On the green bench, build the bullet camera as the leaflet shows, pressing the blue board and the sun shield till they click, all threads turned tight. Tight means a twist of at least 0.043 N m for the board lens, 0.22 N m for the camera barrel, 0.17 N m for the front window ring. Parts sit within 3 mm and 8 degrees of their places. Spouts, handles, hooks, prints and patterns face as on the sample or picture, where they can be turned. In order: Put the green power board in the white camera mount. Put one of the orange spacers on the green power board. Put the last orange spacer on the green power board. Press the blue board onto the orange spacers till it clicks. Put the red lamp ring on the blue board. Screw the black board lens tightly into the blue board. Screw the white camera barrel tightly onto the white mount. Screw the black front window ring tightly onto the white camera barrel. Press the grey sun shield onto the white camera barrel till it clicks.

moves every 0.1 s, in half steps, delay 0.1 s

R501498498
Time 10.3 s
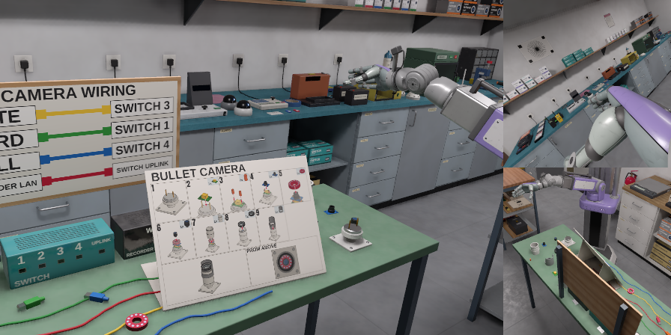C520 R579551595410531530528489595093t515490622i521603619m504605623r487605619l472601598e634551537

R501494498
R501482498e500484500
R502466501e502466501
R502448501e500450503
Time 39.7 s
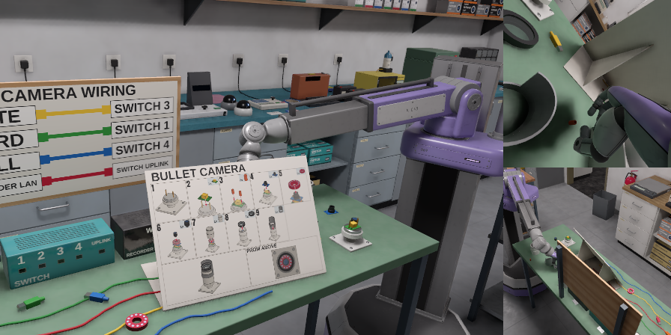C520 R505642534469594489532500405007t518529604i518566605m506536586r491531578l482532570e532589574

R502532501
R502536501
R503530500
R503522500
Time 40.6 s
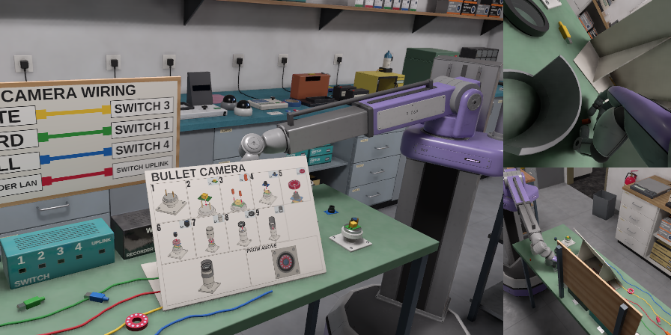C520 R505651534469594489532500405007t518529604i518566605m506536586r491531578l482532570e532597574

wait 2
Rt500503500i501496499
R500498500t500505500i501495499
Ri501495499
Ri500495499
Ri500495499
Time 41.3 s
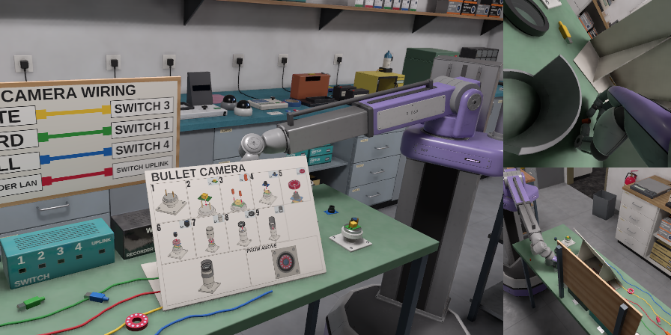C520 R505651534469594489532500405001t518533604i519562604m506536586r491531578l482532570e531597574

Rt500502500i501496499
Rt500503500i501496499
Rt500504500i501496499
Rt500500499i500499499
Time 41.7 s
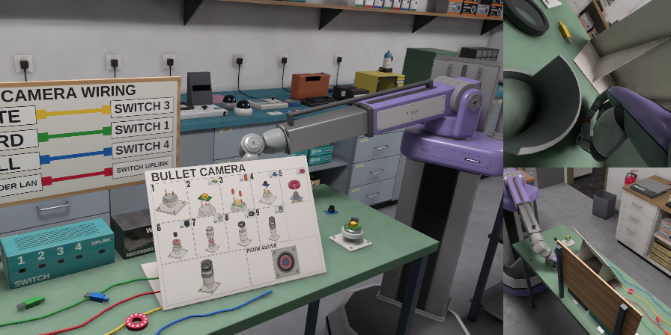C520 R505651534469594489532500405000t518536604i519557603m506536586r491531578l482532570e531597574

Rt500502498i500498499m500499498r500499497l501500499
Rm500498496r500499496l502500497
Rt500503498i500497498m500498496r500499496l502499496
Ri501496498m500498496r500499496l501499496
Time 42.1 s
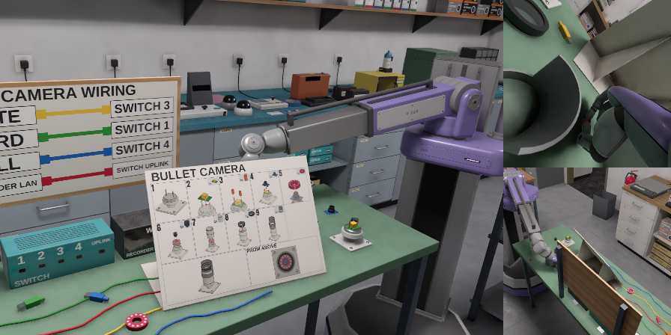C520 R505651534469594489532500405000t518537604i519556603m506536585r492531576l482531568e531597574

Rt500502499m500498496r500499496l501500497
Rm500499496r500499496l501500497
Rm500499496r500499496
hold
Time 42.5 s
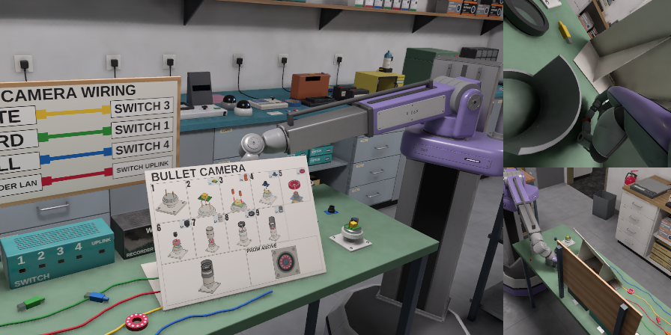C520 R505651534469594489532500405000t518537604i520556603m506533580r492530572l483531564e531597574

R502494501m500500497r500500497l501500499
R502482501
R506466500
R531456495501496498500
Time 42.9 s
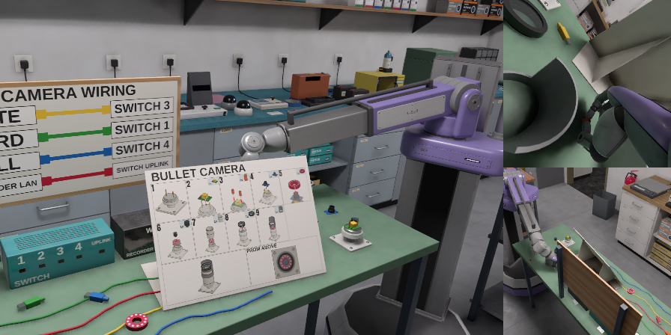C520 R505649534469594489532500405000t518537604i520556603m506533576r492529569l483530561e532596574

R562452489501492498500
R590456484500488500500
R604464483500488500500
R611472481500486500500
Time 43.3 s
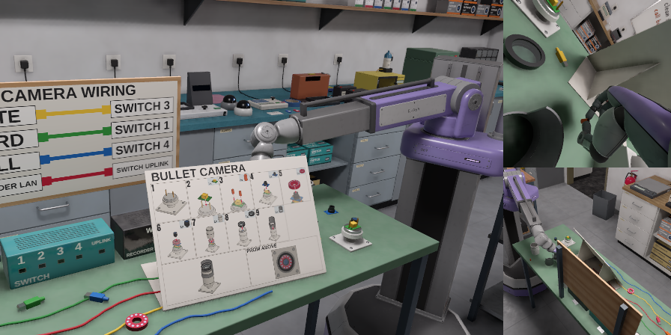C520 R517640532469594488537500407000t518538604i520555603m506533576r492529569l483530561e540588572

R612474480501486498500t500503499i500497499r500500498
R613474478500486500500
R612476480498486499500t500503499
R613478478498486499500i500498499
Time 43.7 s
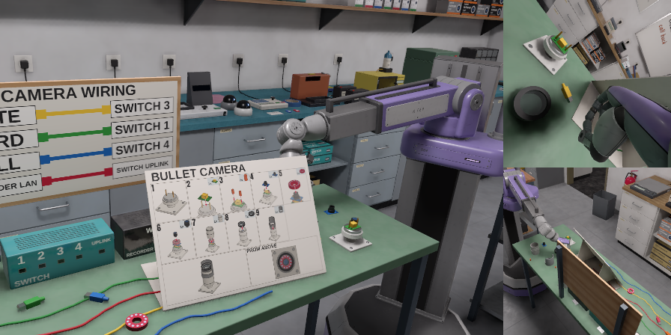C520 R539636527470594486545501411000t518540603i520552602m506533575r492529569l483530561e558584570

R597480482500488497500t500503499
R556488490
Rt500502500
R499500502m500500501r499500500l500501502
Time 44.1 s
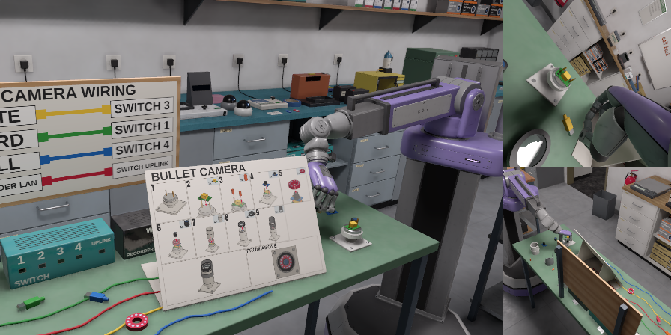C520 R554633524472595484551500414000t517541603i520552602m506533575r492529569l483530561e572581568

R500498500500500500500m500500502
R502498501
Rt501500501i500501502
Rt501494507i497512513m500501503r500501500
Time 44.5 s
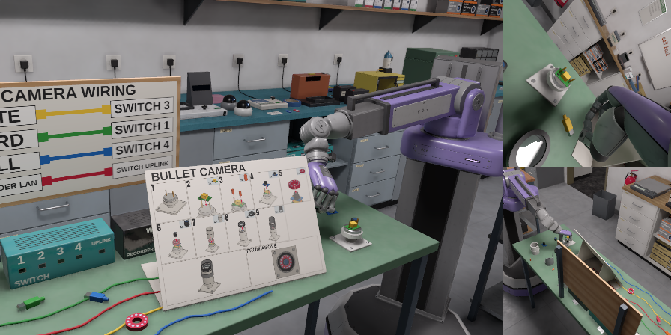C520 R554633524472595484551500414000t517540604i520552602m507533577r492529570l482531562e572580567

Rt499476516i495532518r500501502l501500502
Rt500458517i496544513m500503505r500501503l500500502
Rt499463510i498537503m500503505r500501503l500500502
Rt500474502i500520497m500502506r500501503l500500502
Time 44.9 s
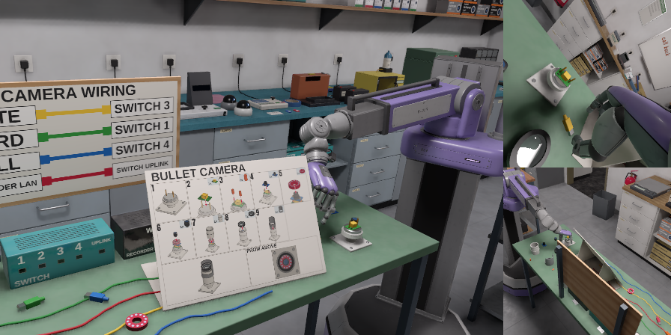C520 R554633524472595484551500414039t518509622i515591621m507535581r492530573l482531564e572581567

Rt499487499i501507498r500501503l500501502
Rt498494499r499501504l500501506
Rt498499500
R495492503497504497500t499505500i500497501r500500502
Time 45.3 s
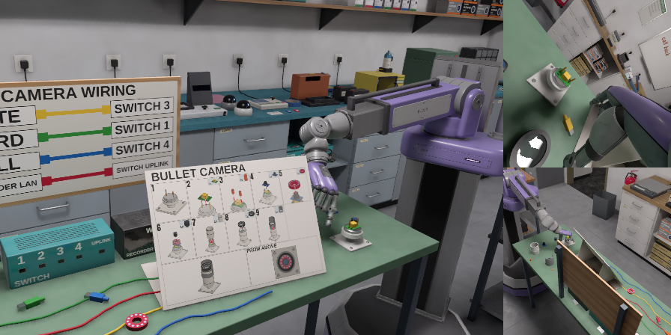C520 R554633524472595484551500414064t516491622i516603619m507536586r491532577l482532568e572581567

R487484510494512492500t500508500i500494502
R469472521487526484500t500510500i500492503
R451466529482538474500t499510500i499492502
R432464539480546467500t499511500i499492502
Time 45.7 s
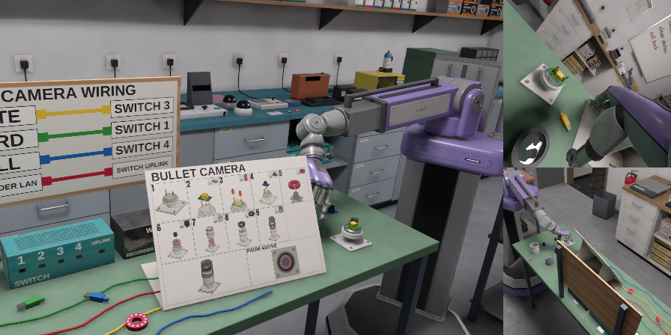C520 R551629526477595481541492409051t516500622i516596621m507536586r491532579l482532570e570580570

R419468546480550462500t500511500i500491502
R410476550481552460500t500509500i500490501
R406484551484554457500t500506500i500489501
R406492551486554454500t500505500i500489500
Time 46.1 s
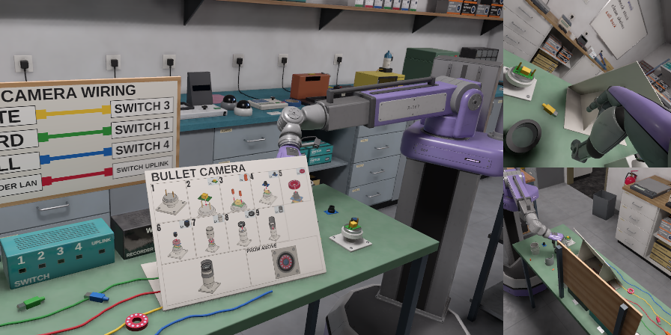C520 R536624535494596474504474404032t515512622i515584623m507536586r491532579l482532570e559579582

R406498551491552453500t500504500i500489500
R409506551493550452500t500505500i500490500
R413514547496550452500t500506500i500495500
R421522543499550452500t500507500i500495500
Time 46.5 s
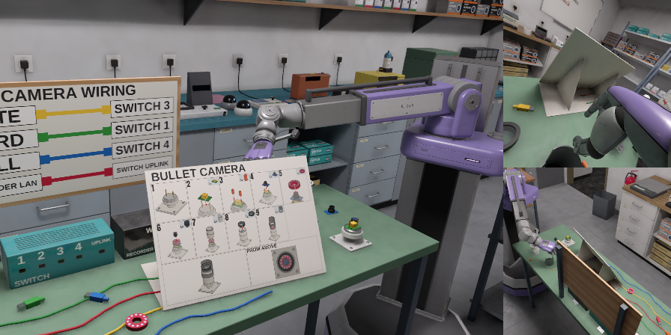C520 R518624544514593466463473411020t515518622i515571623m507536586r491532579l482532570e544582593

R429530540502550449500t500507500
R443540533503546453500t500504500
R459552523505542460500t500505500i500499500
R478550513505530473500t500504499i500495500r500499498
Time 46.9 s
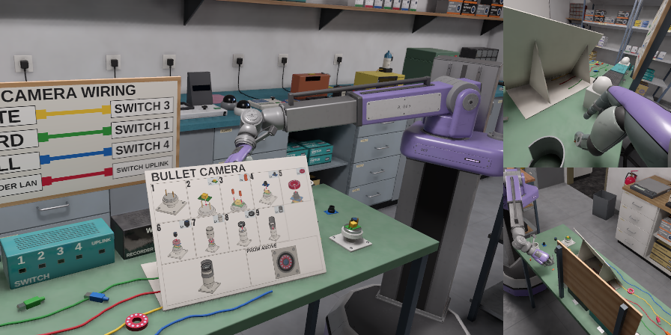C520 R507629551531586460434489425011t515525622i515567623m507536586r491532579l482532570e532587599

R492540506505516485500t501506498i501493499m500498496r500499496l501500497
R497522503t500501500i500501500m500500501r500500499l500501501
hold
R503502500500500500500r500500501
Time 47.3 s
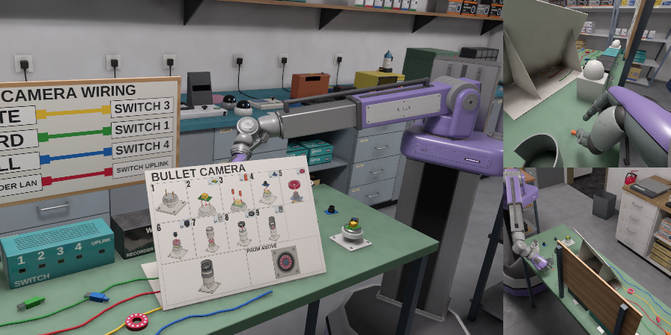C520 R504637552536583457424500435003t515530621i516562622m507535585r492531577l482532569e529593599

R503498500l500500501
hold
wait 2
R505512494500498500500
R509528489500496500500
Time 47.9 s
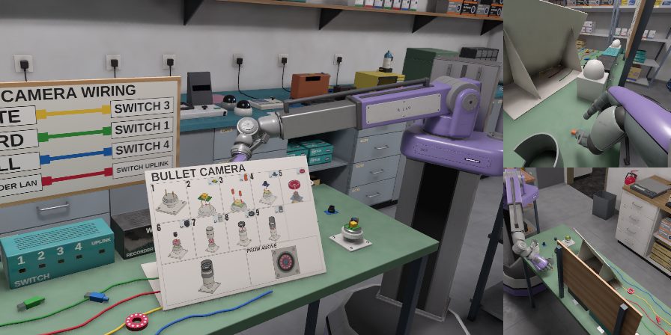C520 R504638552536583458424500435008t515528622i515567623m507536587r492531578l482532570e529593599

R513542485500496500500
R515544486500496500500
R513538488
R511526491
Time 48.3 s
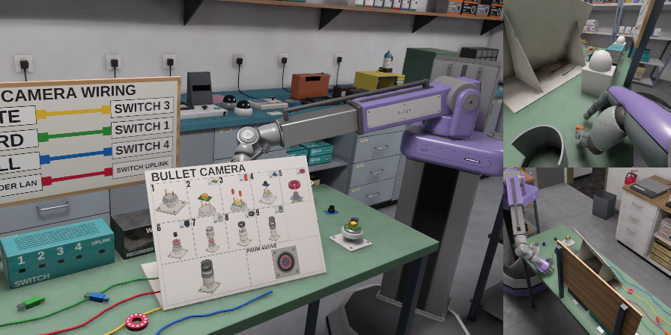C520 R506646550538583458426500433008t515528622i515567623m507536587r492531578l482532570e530599597

R507512495
hold
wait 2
Rt498502500i500499500
Rt498503501i500498500
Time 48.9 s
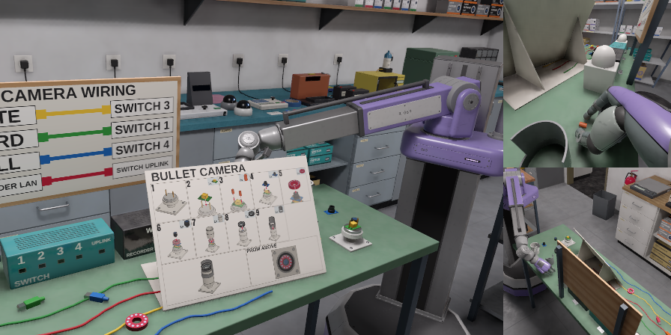C520 R507647549538583459426501433006t517530622i515567623m507536587r492531578l482532570e530602596

Ri500497500
Rt498504500i500496499
Rt498504500i501496499
Rt498505500i500498500
Ri500503501
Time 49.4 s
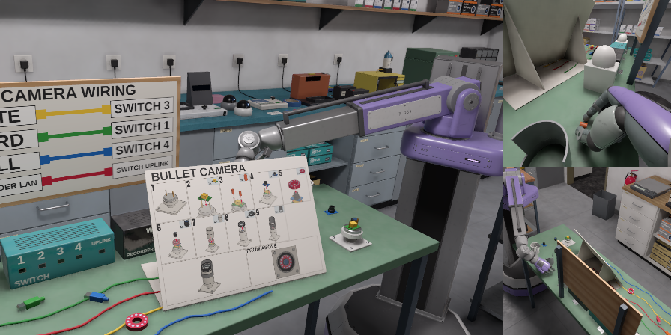C520 R507647549538583459426501433001t517533622i516562622m507536587r492531578l482532570e530602596

Rt497504500i499503501
Rt497505500i500499500
Rt497505499i500496499
Rt497506499i501495499
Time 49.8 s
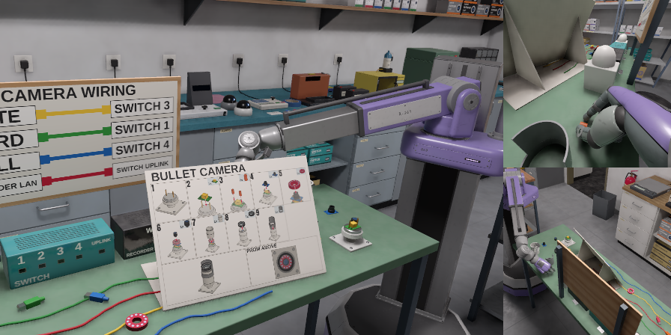C520 R507647549538583459426501433000t518537623i516564622m507536587r492531578l482532570e531602596

Rt497506499
Ri500503501
Ri499504501
hold
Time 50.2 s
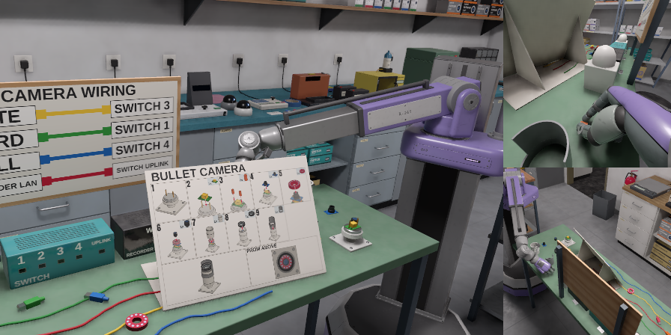C520 R508648549538583459426501433000t519540622i516559622m507536587r492531578l482532570e531602596

Rt496504499i500497499
hold
Ri500499500
Ri499504501
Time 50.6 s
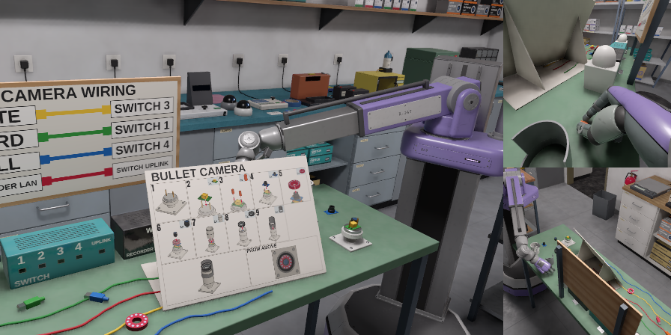C520 R508648549538583459426501433000t519541623i516561622m507537587r492531578l482532570e531602596

hold
Ri500499500
Rt496500499i500496499
Ri501495499
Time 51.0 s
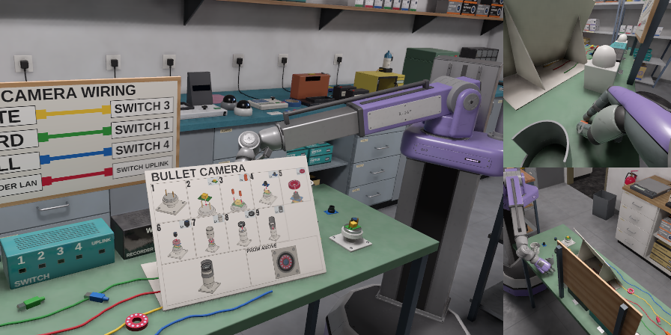C520 R508648549538583459426500433000t519541623i516563622m507537587r492531578l482532570e531602596

hold
Rt496500500i499507501
Rt497505498i500503500m500499498r500500498l501500499
Rt497507497i500499500m500498496r500499496l502499496
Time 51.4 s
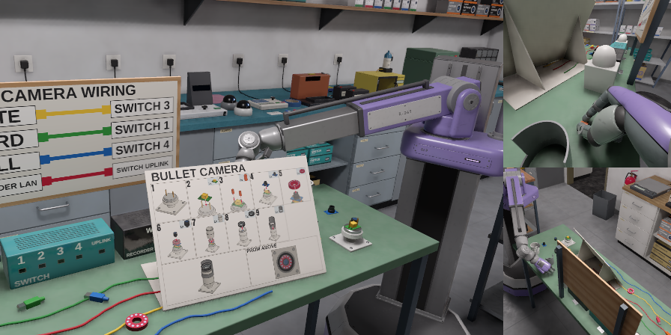C520 R508648549538583459426500433000t519540622i516561622m507536587r492531578l482532570e531602596

Rm500498496r500499496
Rm500498496r500499496l502499496
Rt498506498i500496499m500498496r500499496l501499496
Rt498507499i500495499m500498496r500499496l501499496
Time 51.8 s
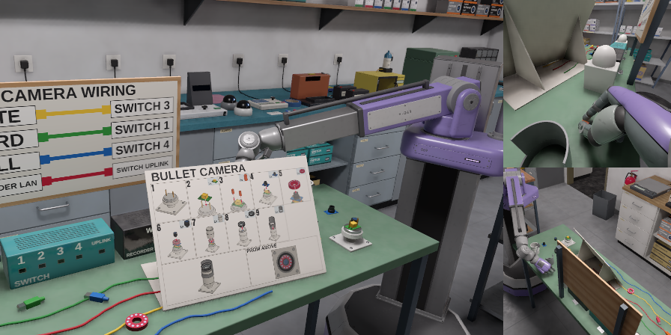C520 R507648549538583458426500433000t518543620i516562622m506536585r492530575l483531566e531602596

Rm500498496r500499496l501500497
Rm500498496r500499496l501500498
R500502500502500501500t499507498i501494499m501498496r500499496l500501498
R501490498505500504500t498508498m501499496r500499496
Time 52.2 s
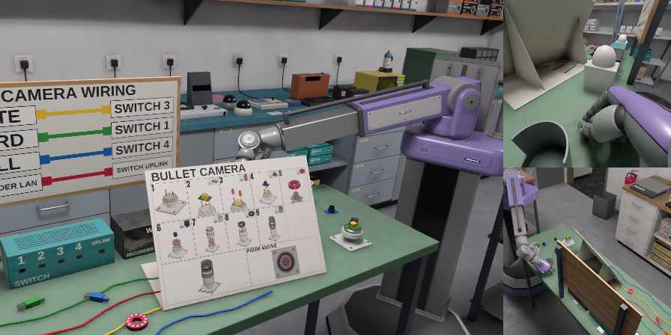C520 R507648549538583458426500433000t518545621i516561622m506535582r492529570l484530561e531602596

R500478497509500508500
R498472496517500517500t498509497i501495499m500499496r500500497l501500499
R498476493526500525500t498503498r500501498l501500501
R499484492532500530500t498503498i500497499m500499496
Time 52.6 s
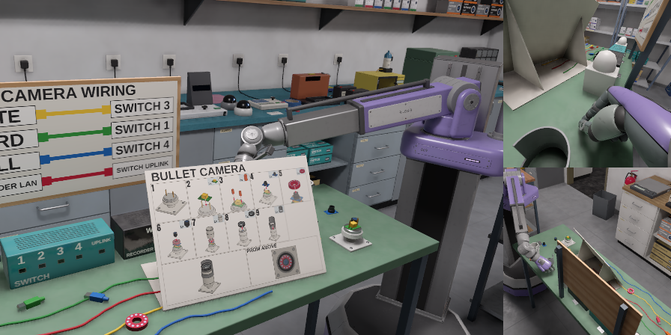C520 R507644548531588465426500433000t518547621i517557621m506536581r492528567l483531559e532598594

R498488490532500530500t498505498i500496499m501499496l500500502
R498492493522500521500m501499496l500500501
Ri501495499m501499496r499500498
Rt498506497m500499496l501500500
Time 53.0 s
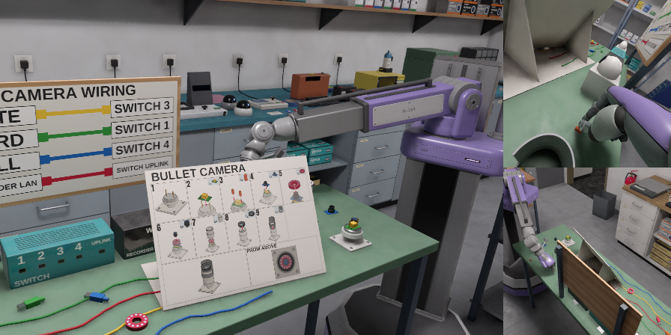C520 R506643548517597481426500433000t518546622i516557621m506535580r492529567l483531559e539591586

Rt498505498i500496499r500500497
R500498500502500501500t498503499i500499500r500500499l501500502
R497500500506496505500m501498498r500501501l501500503
R492500501511494509500r499501502l500500504
R489500501512494513500r499500502
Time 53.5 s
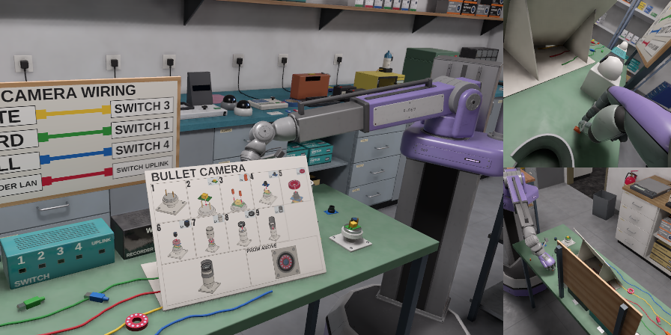C520 R505643547514598485427500432000t517545622i516558621m506535579r492529568l483531560e539590585

R490500499511494512500m500499499
Rt498504498l501501502
R499498502503498503500
hold
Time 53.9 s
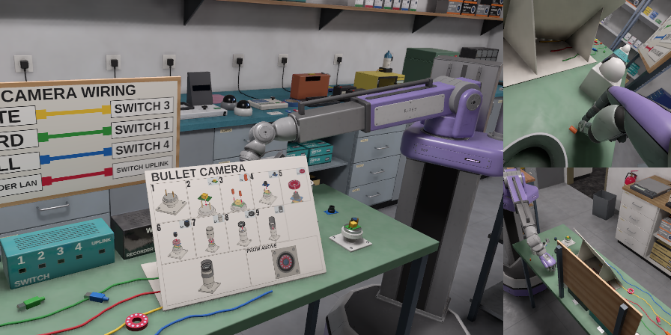C520 R503644548509599491429500430000t517545622i516558621m506535579r492529570l482531563e539590582

R502498501r500500499
hold
Rt498500500i500502501m501499500
Rt497486504i499514502m501500501r500501500
Rt498471505i499527501m500500504r500501502l501500502
Rt498455501i499535498m500501506r500500504l500500504
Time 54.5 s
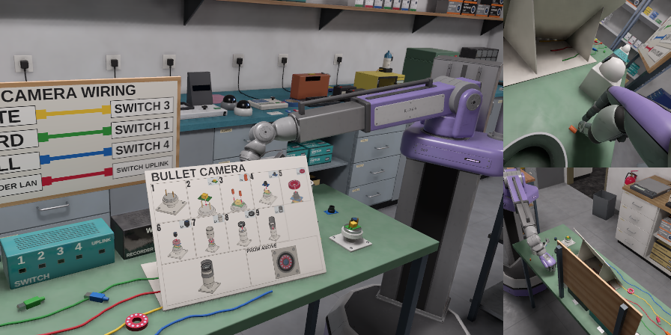C520 R503644548509599491429500430000t517542623i516562622m506534579r492530571l483531563e539590582

Rt500460497i500531495m500501506r500500505l500500505
Rt500473496m500501503r500501504l500500504
Rt500487497m500501502l500501502
Rr499501502l500501502
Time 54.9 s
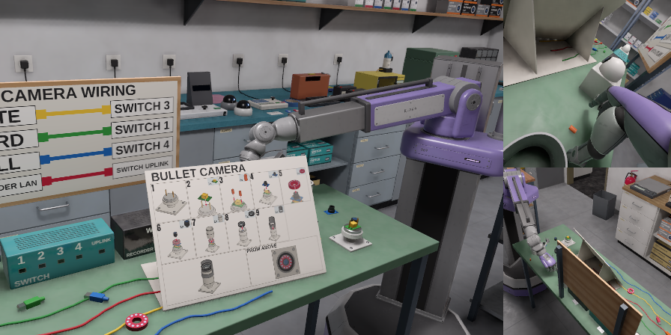C520 R503644548509599491429500430058t515495623i515601619m507535586r492530576l482531568e539590582

Rt500499499i500499500l500501503
Rt500504499i500496501l500501502
Rt500507500i500493502
Rt500510500i500491502
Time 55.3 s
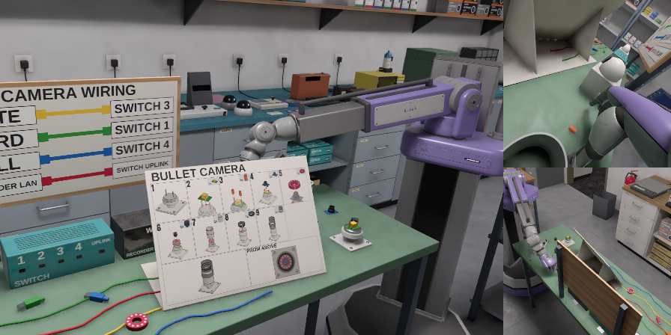C520 R503644548509599491429500430062t515492622i515601619m506536587r491532579l482532570e539590582

Rt500510500i500491501
Rt500510496i500490494
Rt500511489i500490489
Rt500510487i501490485
